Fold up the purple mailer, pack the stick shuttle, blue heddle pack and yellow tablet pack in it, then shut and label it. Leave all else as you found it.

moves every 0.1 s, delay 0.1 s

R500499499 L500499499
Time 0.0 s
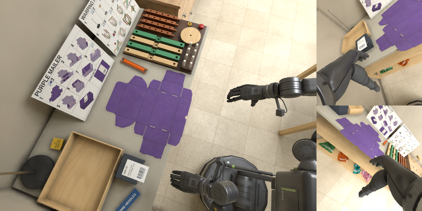C571 R603711323500600500403501523096t515488623i521606624m504606625r487607622l472604602e701642309 L532718237500600500597500478096t515512623i521394624m504394625r487393622l472396602e546696157

B502500497
B507500489
B515500478
B523501467
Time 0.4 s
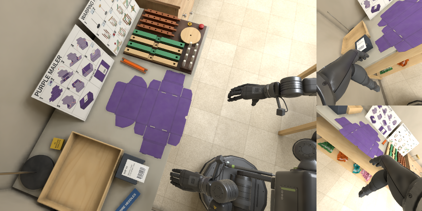C571 R604711326500600500403500526096t515488623i521606624m504606625r487607622l472604602e701642308 L531718242500600500597500475096t515512623i521394624m504394625r487393622l472396602e542696161

B530501457
B536500448
B542499441
B547499433
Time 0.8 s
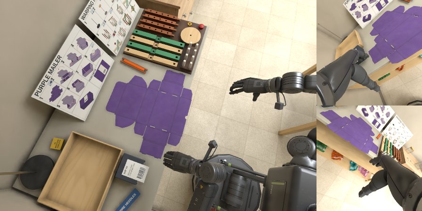C571 R608711335500600500408500540096t515488623i521606624m504606625r487607622l472604602e702642304 L523718263500600500592500460096t515512623i521394624m504394625r487393622l472396602e522696182

B550499427
B553499423
B555499422
B555499421
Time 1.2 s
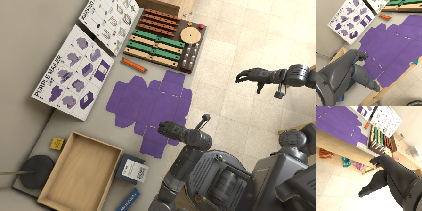C571 R617711349500600500420500560096t515488623i521606624m504606625r487607622l472604602e702642297 L518718298500600500581500441096t515512623i521394624m504394625r487393622l472396602e499695219

B554499421
B553499423
B550499427
B546499433
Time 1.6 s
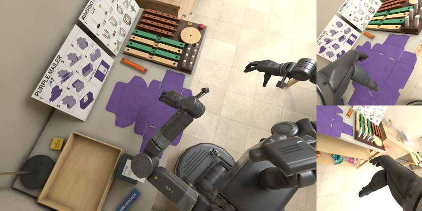C571 R629712360500600499435501576096t515488623i521606624m504606625r487607622l472604602e700642290 L521718333500600499565499424096t515512623i521394624m504394625r487393622l472396602e485695261

B543499439
B537500446
B530500456
B524500466
